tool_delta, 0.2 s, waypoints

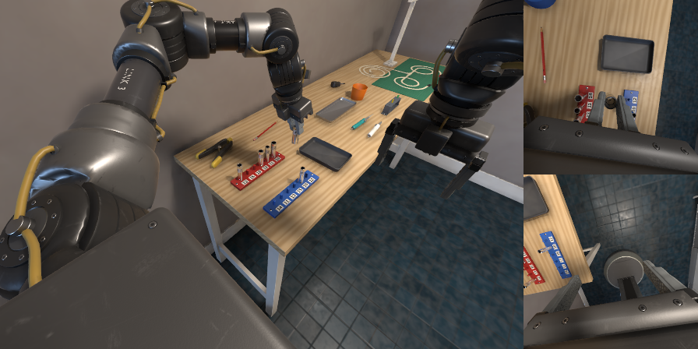R 279 305 304, 0 100 0, 72 0 -70, 110. L 108 409 607, 26 94 22, 64 0 -77, 20. Camera 572, 0 71 70, 100 0 0

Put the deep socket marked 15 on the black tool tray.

R502503501500500500500 L555520521500501501480
